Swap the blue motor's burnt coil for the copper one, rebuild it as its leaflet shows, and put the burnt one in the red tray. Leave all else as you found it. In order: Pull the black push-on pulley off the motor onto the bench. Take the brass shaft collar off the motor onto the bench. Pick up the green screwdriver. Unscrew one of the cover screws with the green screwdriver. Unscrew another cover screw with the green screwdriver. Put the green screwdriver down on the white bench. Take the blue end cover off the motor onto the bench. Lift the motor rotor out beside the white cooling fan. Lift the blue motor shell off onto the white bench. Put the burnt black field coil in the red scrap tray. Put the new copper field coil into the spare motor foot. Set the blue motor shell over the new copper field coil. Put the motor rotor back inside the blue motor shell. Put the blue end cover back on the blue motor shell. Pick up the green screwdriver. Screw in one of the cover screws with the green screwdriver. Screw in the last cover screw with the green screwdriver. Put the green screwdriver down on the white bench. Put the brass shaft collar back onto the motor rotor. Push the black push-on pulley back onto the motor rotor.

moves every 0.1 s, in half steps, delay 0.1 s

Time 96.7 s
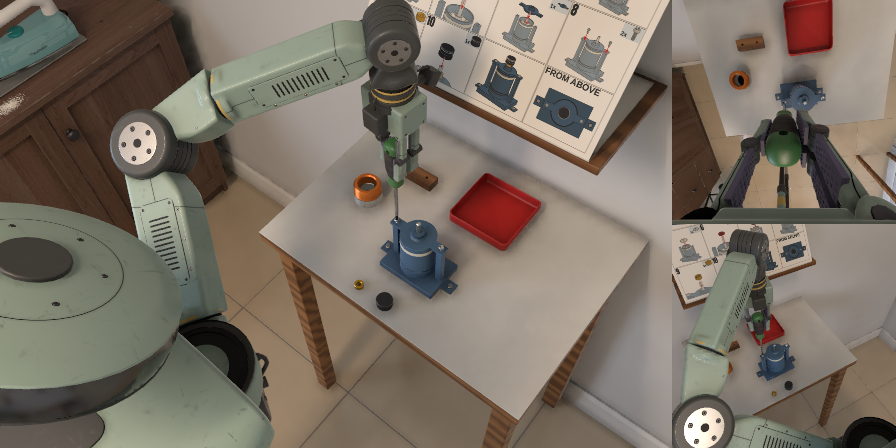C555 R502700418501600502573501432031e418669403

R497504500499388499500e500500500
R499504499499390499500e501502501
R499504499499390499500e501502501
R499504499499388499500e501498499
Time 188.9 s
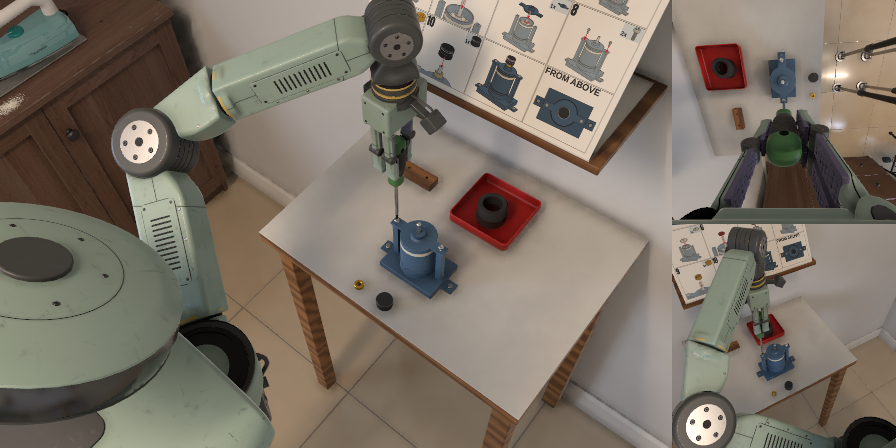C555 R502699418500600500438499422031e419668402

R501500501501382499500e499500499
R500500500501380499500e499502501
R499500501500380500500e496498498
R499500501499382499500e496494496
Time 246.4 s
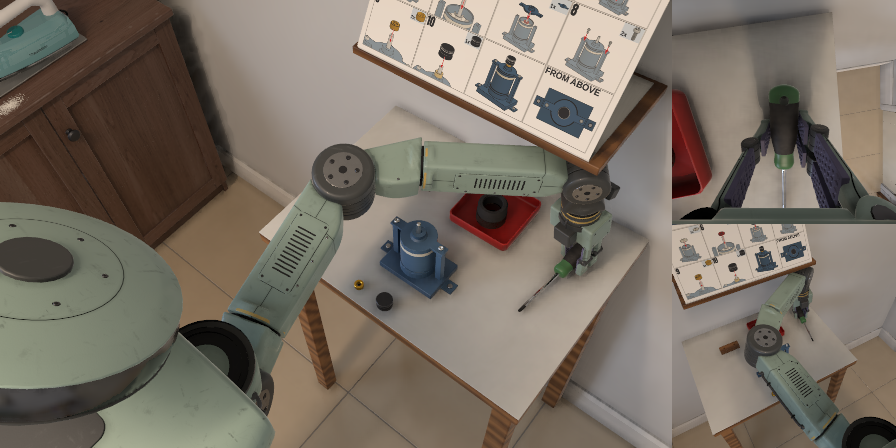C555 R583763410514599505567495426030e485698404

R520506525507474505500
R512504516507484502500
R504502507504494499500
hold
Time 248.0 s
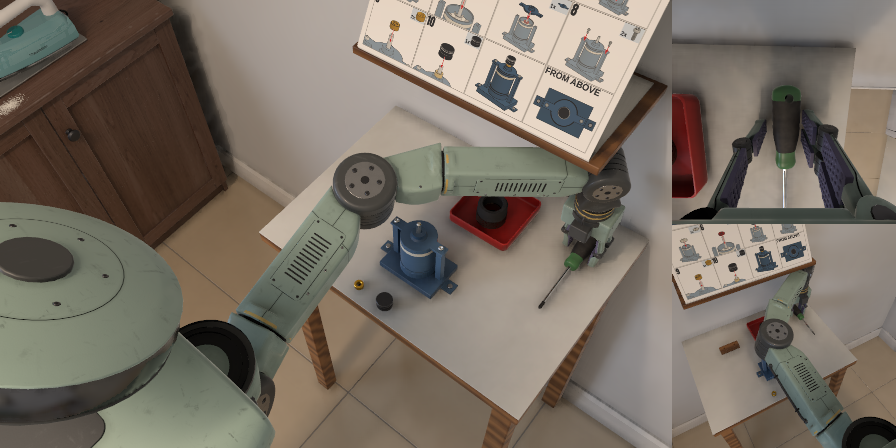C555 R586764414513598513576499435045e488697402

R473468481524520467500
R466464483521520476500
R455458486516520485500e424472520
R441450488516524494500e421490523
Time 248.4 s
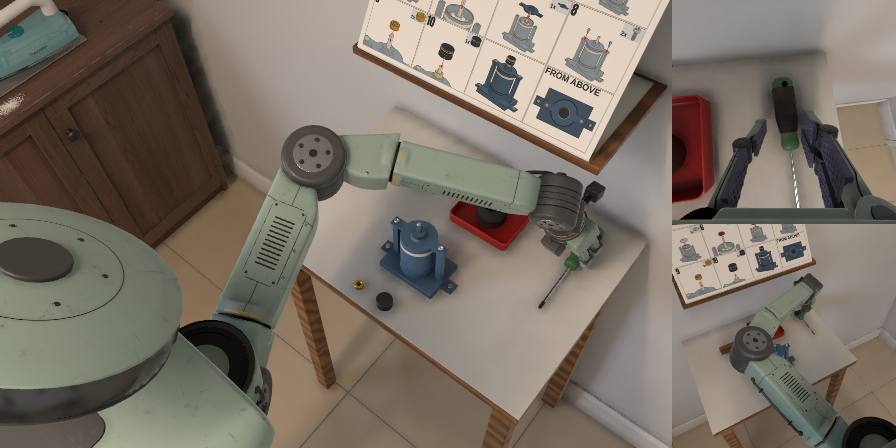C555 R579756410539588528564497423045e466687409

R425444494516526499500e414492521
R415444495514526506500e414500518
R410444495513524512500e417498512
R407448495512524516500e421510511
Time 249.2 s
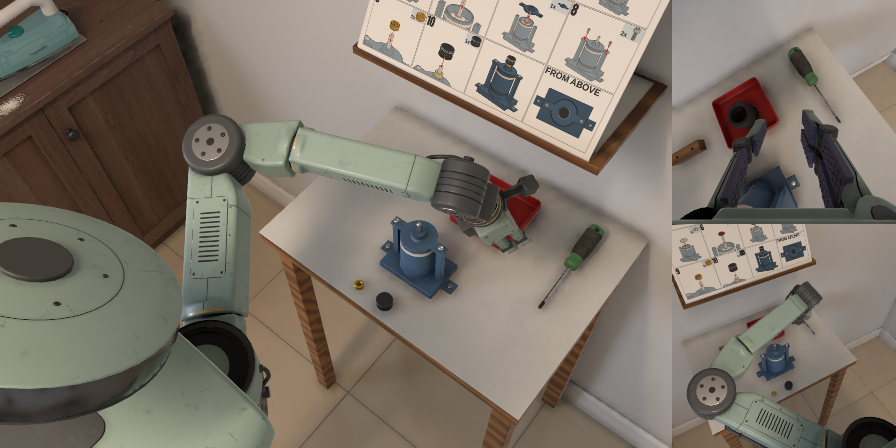C555 R546735407540587530532518407045e434685413

R396466491510530520500e422518494
R397474490509532522500e424530496
R397482490509534522500e420522486
R394492490507536523500e416518478
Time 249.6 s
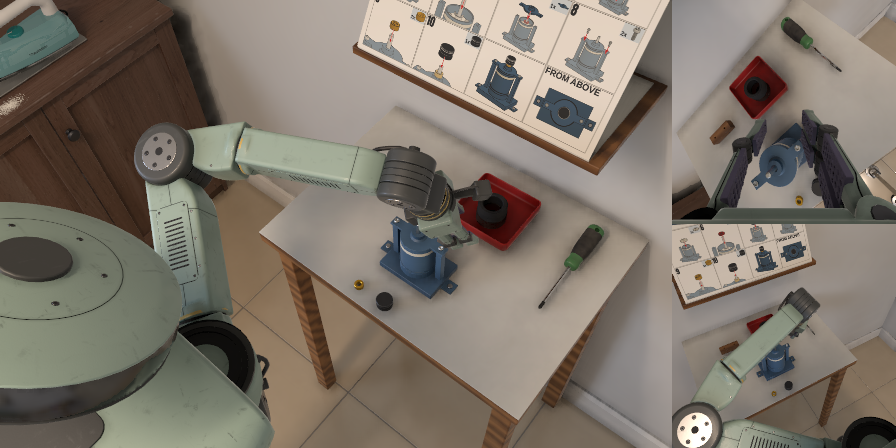C555 R524728404535589530508529405045e417687411

R394506490504540523500
R403528490497542524500e421532474
R410552492493544528500e432532475
R421572496487544530500e451542485
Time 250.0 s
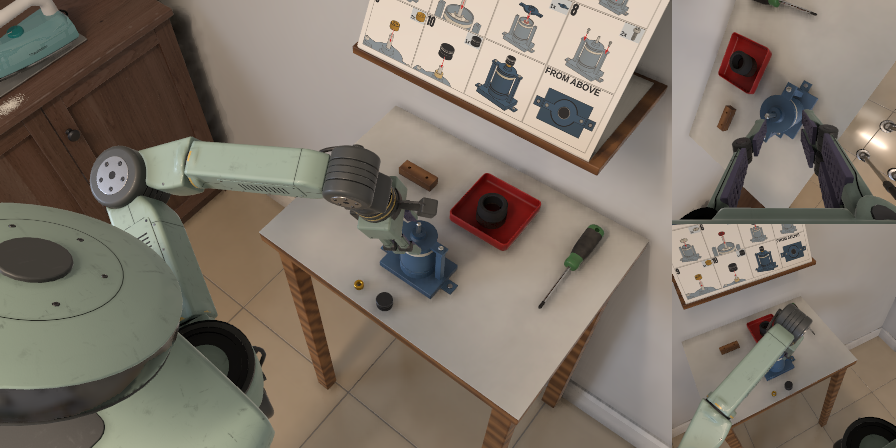C555 R503729402530592524477531408045e399692405

R431586498485542532500e471548494
R445594498483536532500e493544504
R452594500484532533500e504538510
R466578501487524528500e511526512
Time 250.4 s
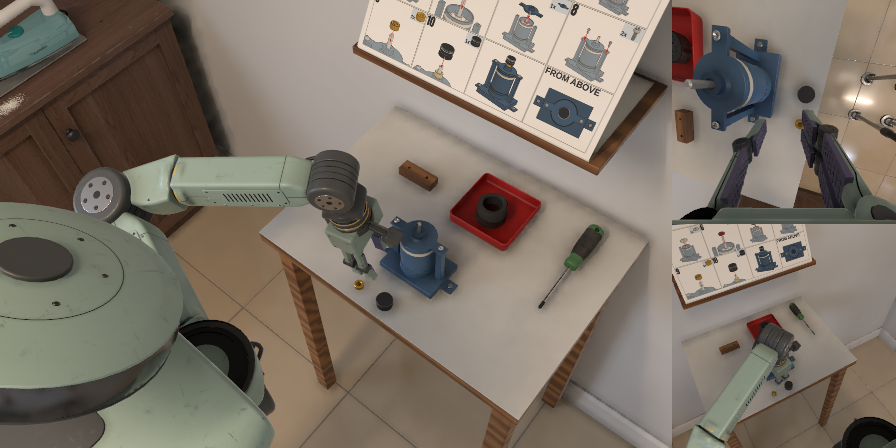C555 R488746401514599508446515417045e391701403

R476560500490518519500
R487532501494508511500
R496510501498502504500
hold
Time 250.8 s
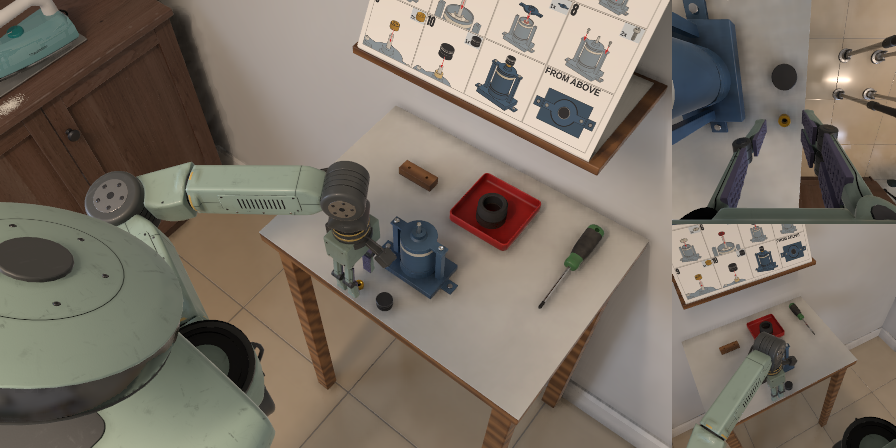C555 R483759401500600499434500425045e393706405

hold
R501510499
R501522499
R500528500
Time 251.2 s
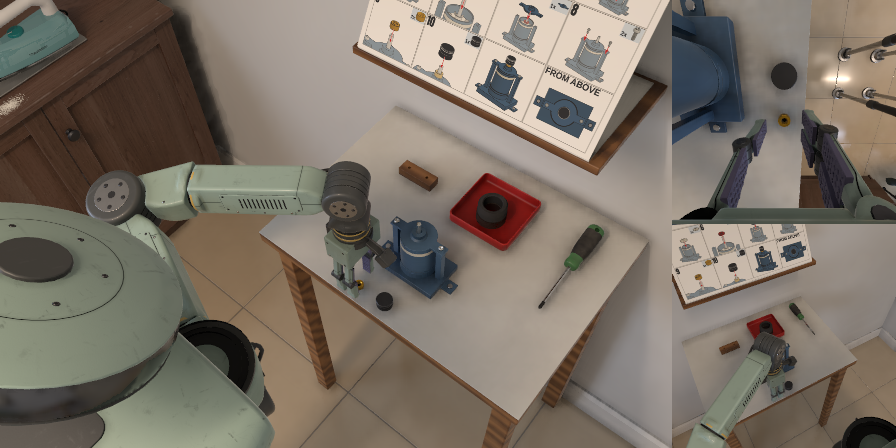C555 R483760401500600500434500425045e393706405

R499524501
R499516501
hold
hold
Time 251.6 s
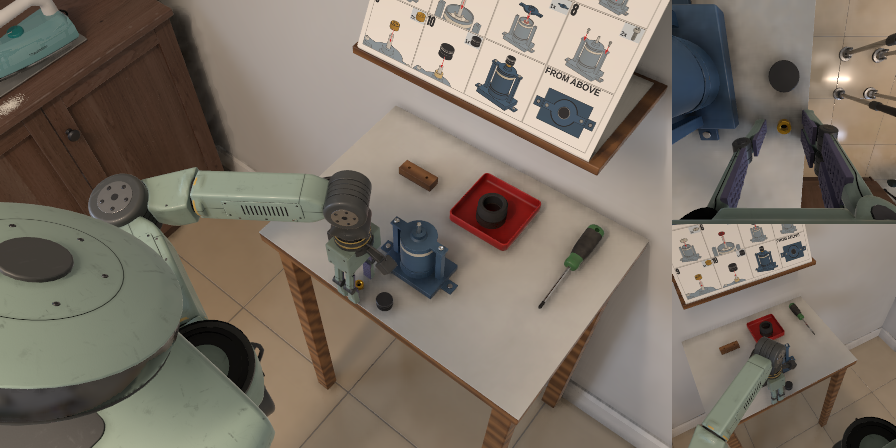C555 R483765401500600500434500425045e393708405

hold
R501498501500500500460
R501500501500500500460
R500500500500500500460
R500500500500500500463
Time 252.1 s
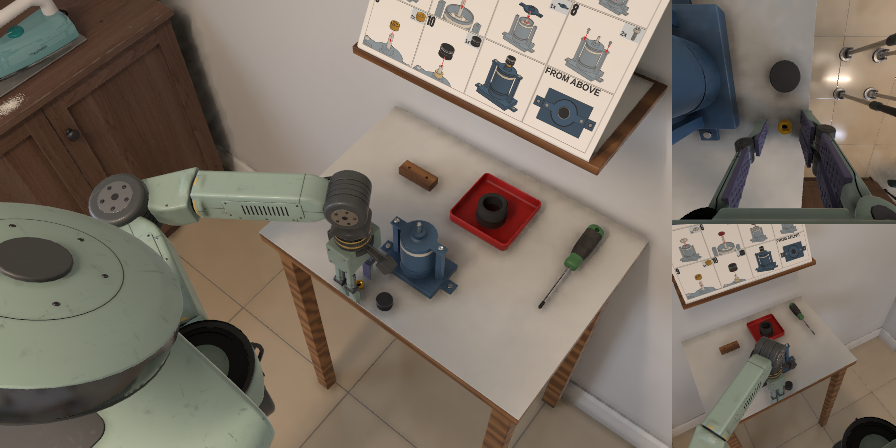C555 R483764401500600500434500425037e393708405

hold
R500500500
hold
hold
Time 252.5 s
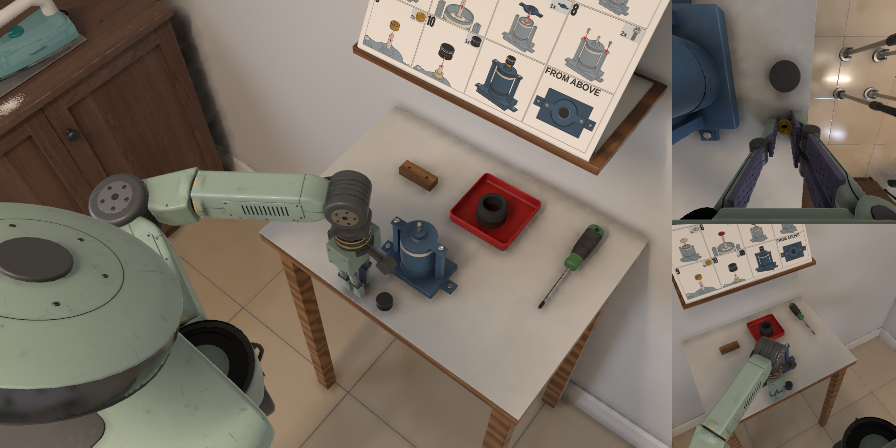C555 R483765401500600500434500425016e393708405

hold
hold
R500494500
R500482500
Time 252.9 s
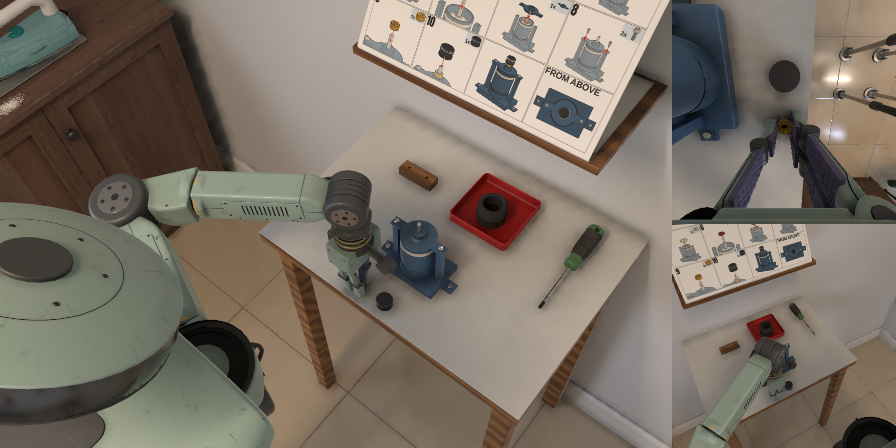C555 R483764401500600500434500425016e393708405

R500472500
R500468500
R500476500
R500488500
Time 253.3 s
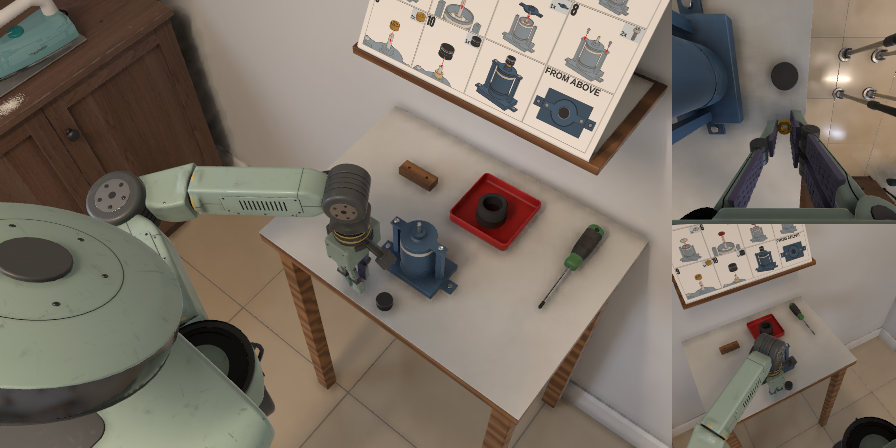C555 R483760401500600500434500425016e393706405

hold
hold
R513480502
R524456506
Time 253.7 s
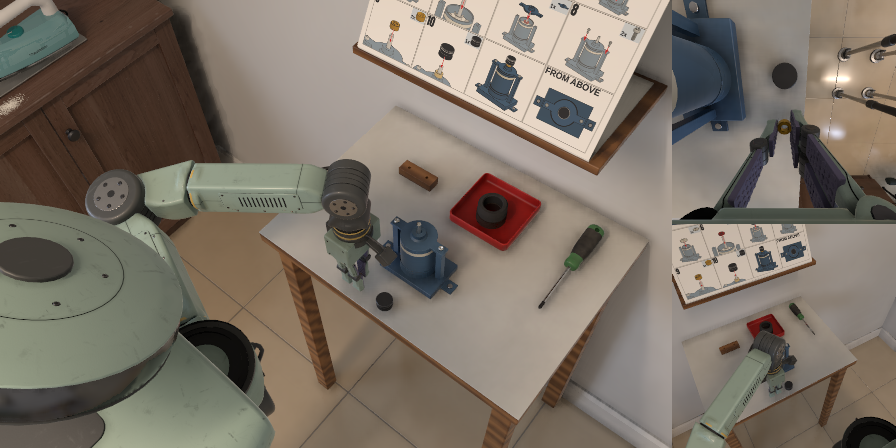C555 R483758401500600500434500425016e394704406

R536434511
R545422514
R552414516
R552416516
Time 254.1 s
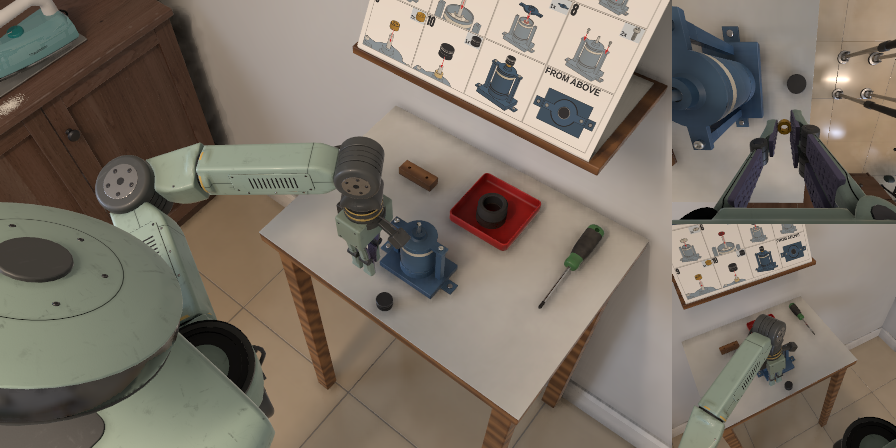C555 R491744403500600500434500425016e404695409

R554418516
R557428516
R557452516
R556474517
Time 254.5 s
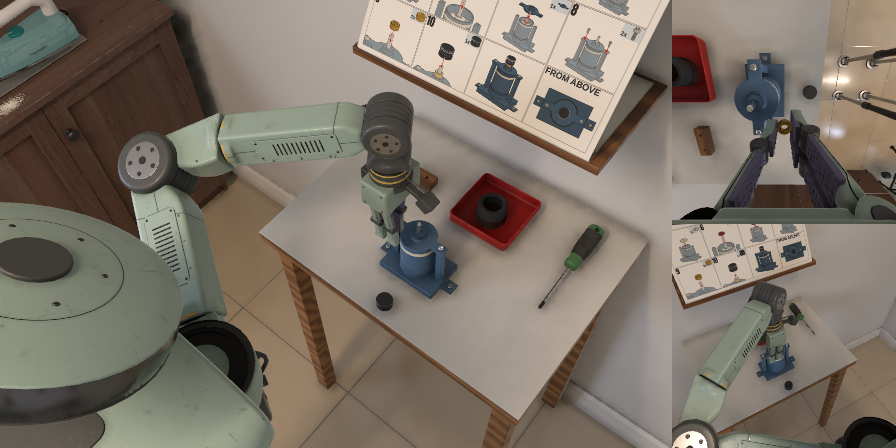C555 R502727407500600499434500425016e416687411

R546496515
R531510510
R515512505
hold
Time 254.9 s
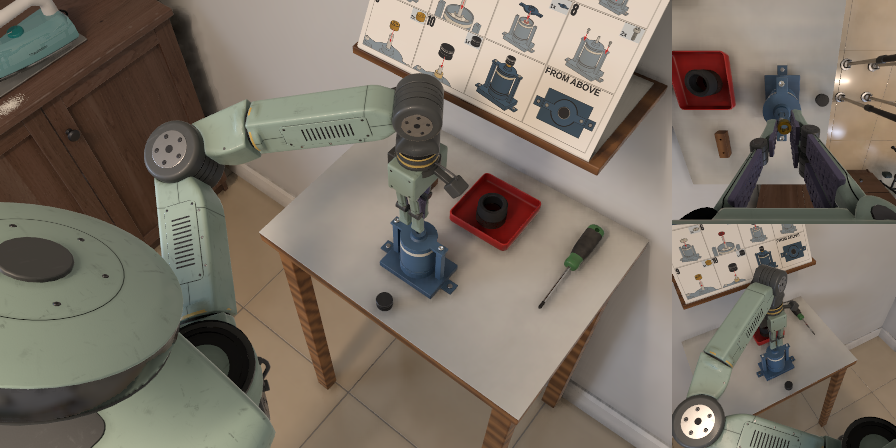C555 R511727410500600500434500425016e423686412

hold
hold
R499508501
R499518501
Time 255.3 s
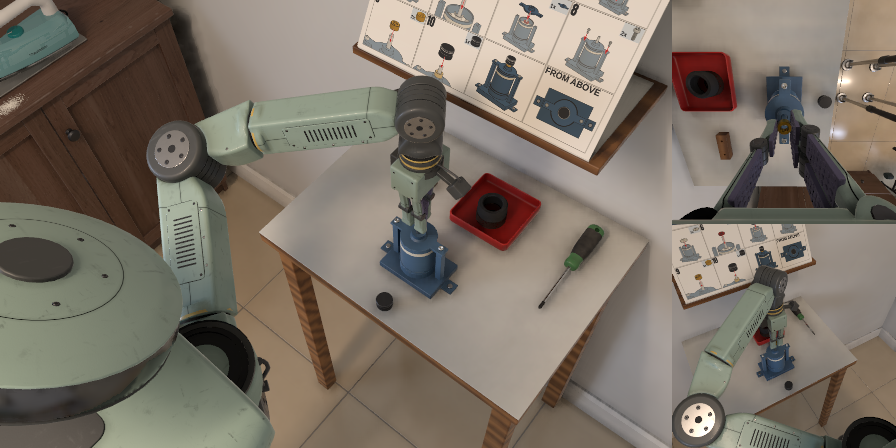C555 R511727410500600500434500425016e423687412

R499526501
R500530500
R500528500
R500522500
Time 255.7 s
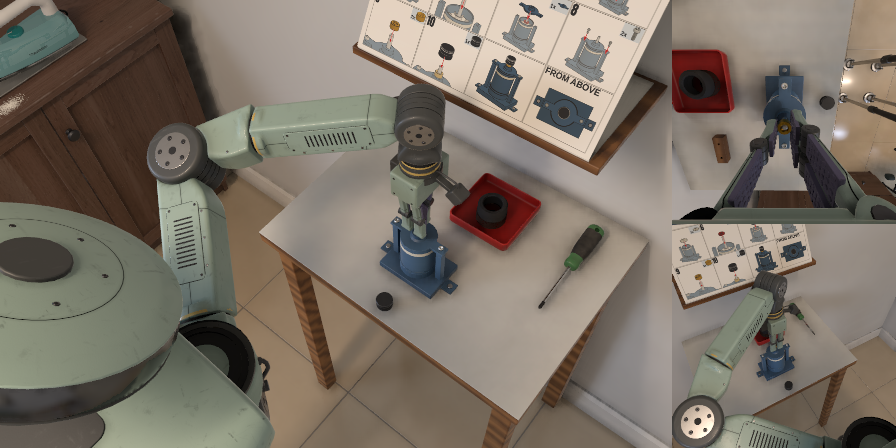C555 R511732410500600500434500425016e423689413

R500512500
R500506500
hold
hold
R500502500500500500514
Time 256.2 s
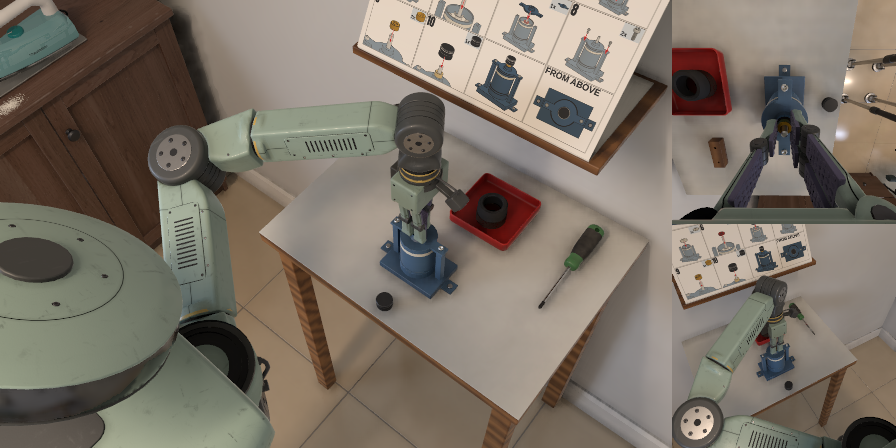C555 R511735410500600500434500425016e422690413

R500502500500500500513
hold
hold
hold
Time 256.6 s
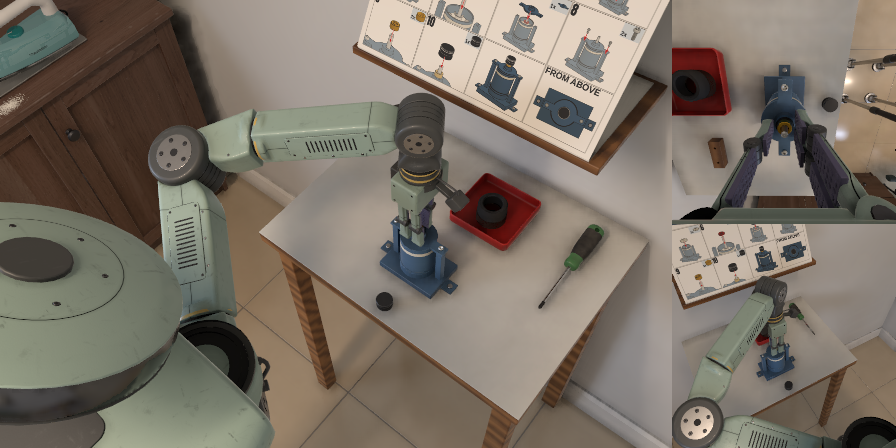C555 R511735410500600500434500425029e422690413

hold
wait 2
R500472500500500500519
R499446499
R488440487
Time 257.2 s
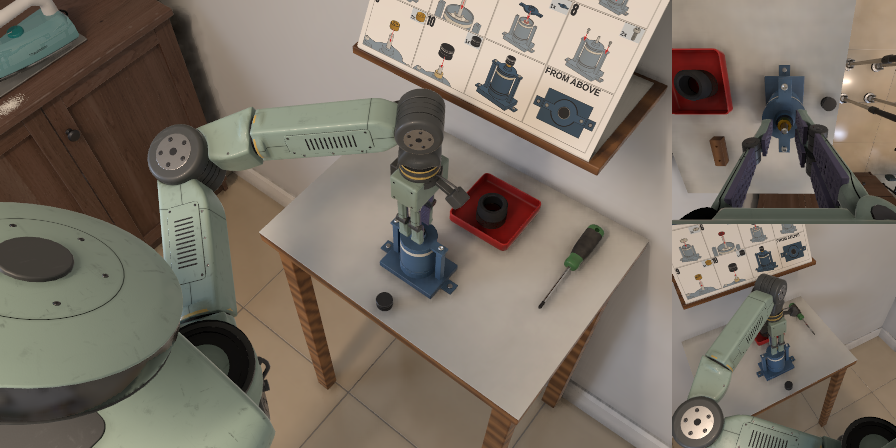C555 R511732410500600500434500425031e422690413

R476458473
R460496455
R447534440
R447568440
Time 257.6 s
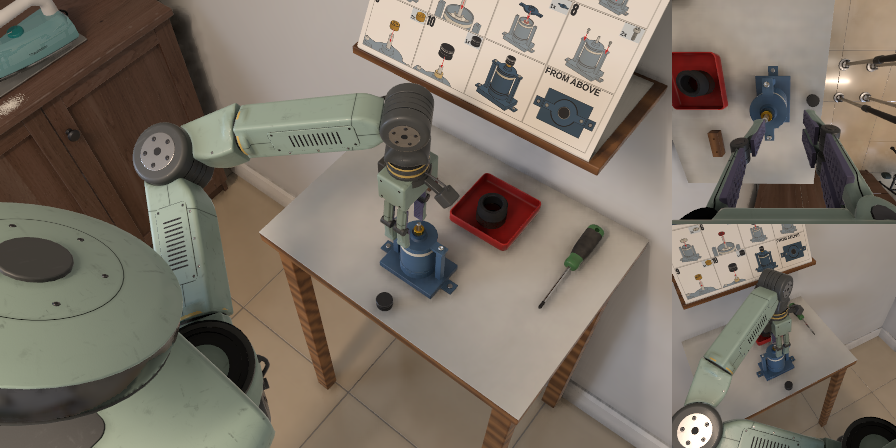C555 R505726403500600500434500425048e419685411

R456588451
R469604463
R477602475
R484584482
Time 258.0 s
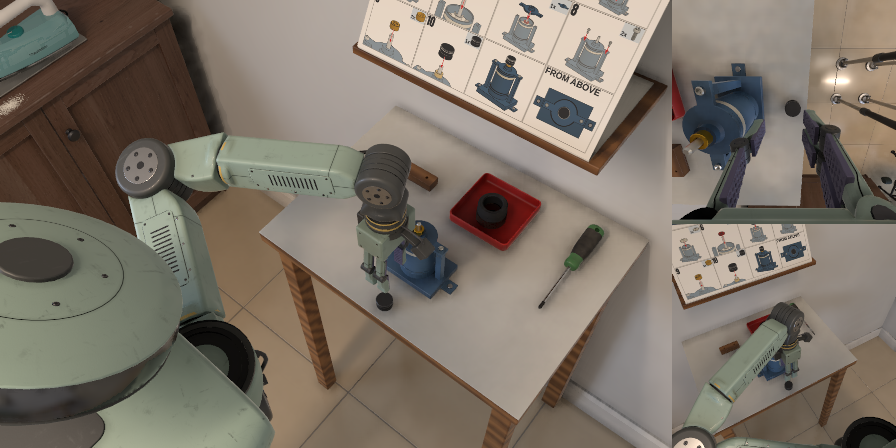C555 R497745393500600500434500425048e409693410

R488564487
R493534493
R497512497
hold
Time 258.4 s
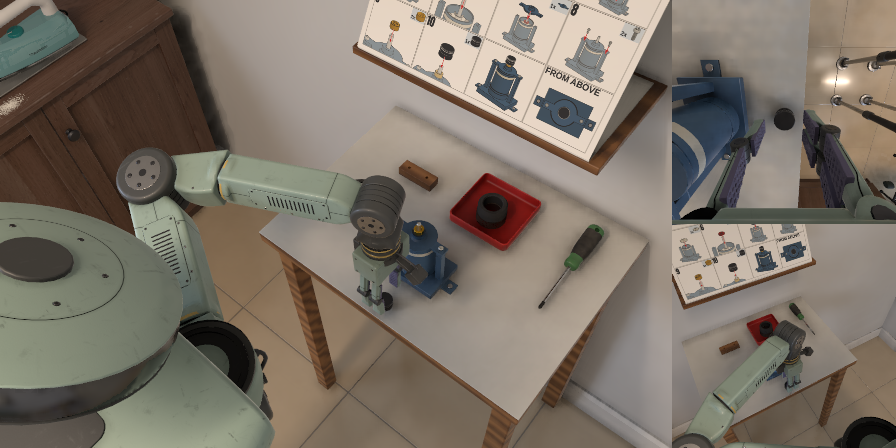C555 R495756391500600500434500425048e407700411

hold
R500516500
R500532500
R500540500
R500534500
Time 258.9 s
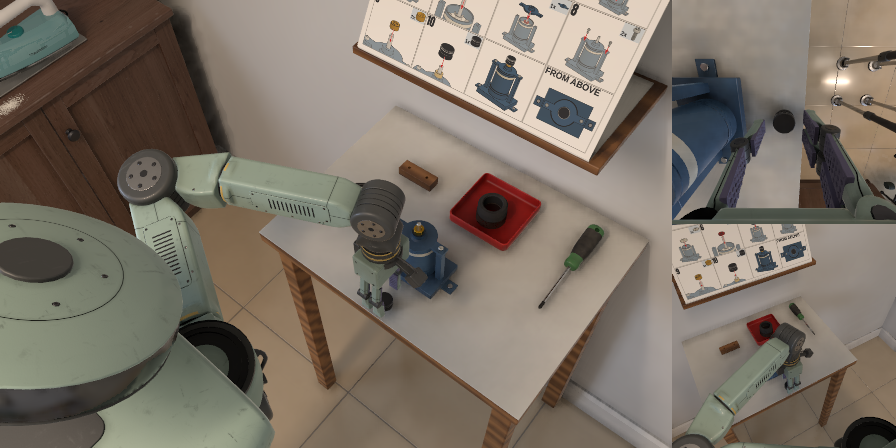C555 R494760391500600500434500425048e406701411

R500520500
hold
hold
R500500500500500500460
R500500500500500500460
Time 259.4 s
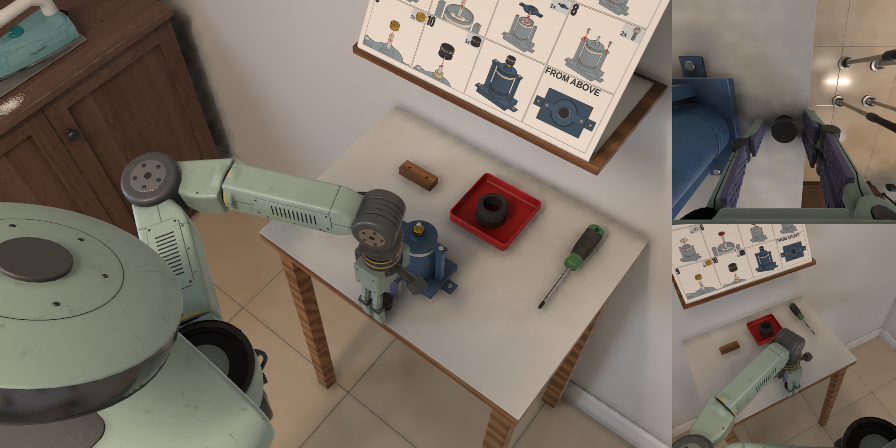C555 R495764391500600500434500425048e407703411

R500500500500500500460
R500500500500500500460
R500500500500500500465
hold
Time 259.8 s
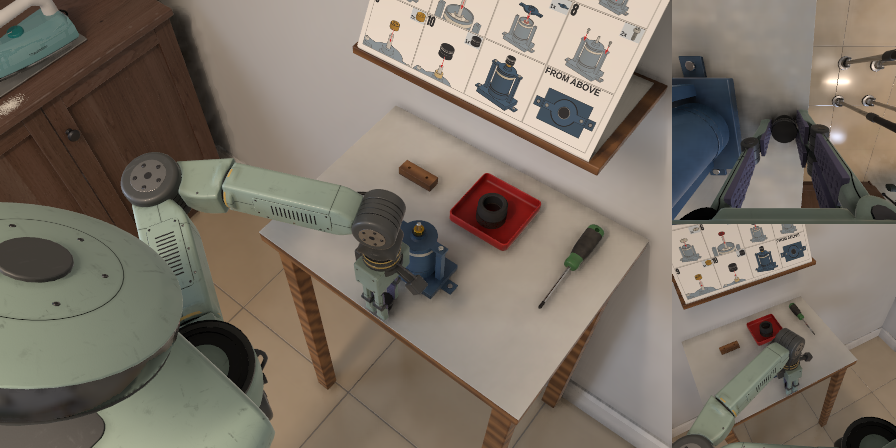C555 R495764391500600500434500425030e407703411

hold
hold
R500498500
R500488500
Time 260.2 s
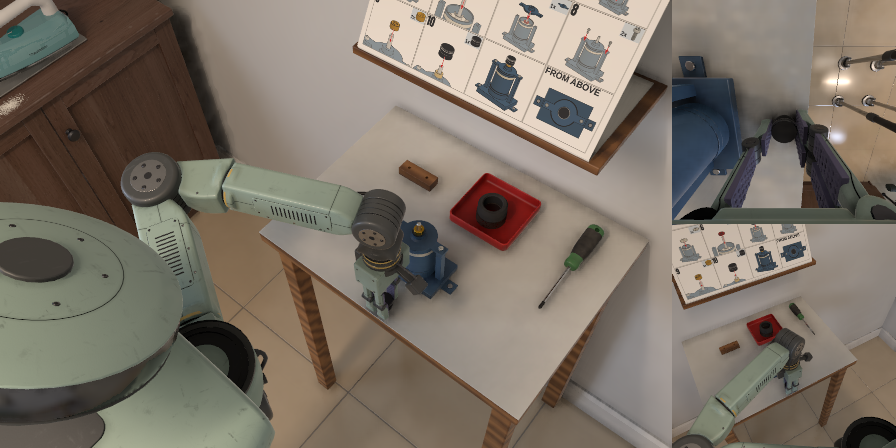C555 R495764391500600500434500425029e407703411

R500476500
R500470500
R500470500
R500480500
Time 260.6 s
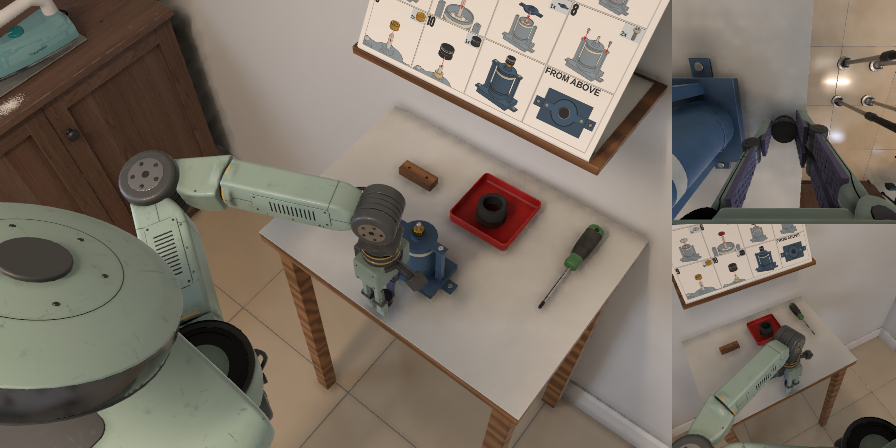C555 R495760391500600500434500425029e406701411

hold
hold
hold
R504478504
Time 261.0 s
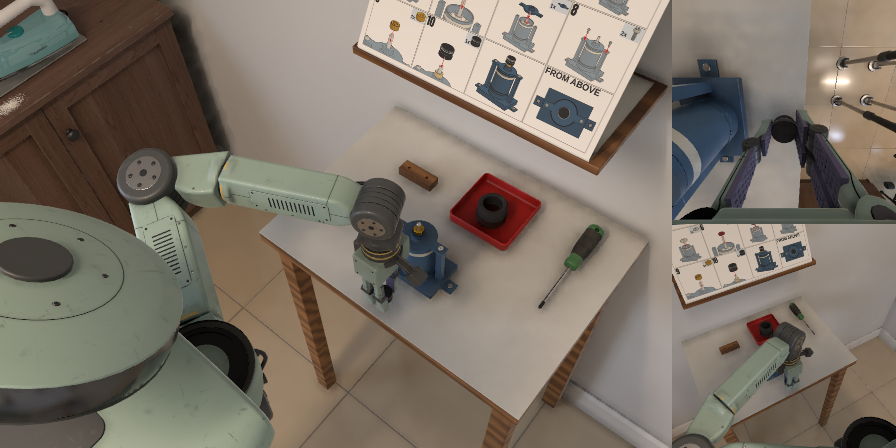C555 R495758391500600500434500425029e407700411

R509454510
R516428518
R519418521
R523410525
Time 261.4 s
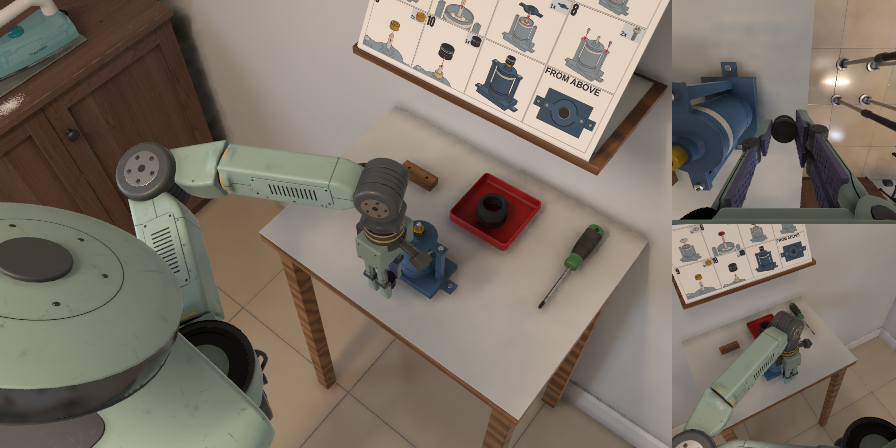C555 R497745394500600500434500425029e409694410

R527410530
R532418536
R536434537
R539460543
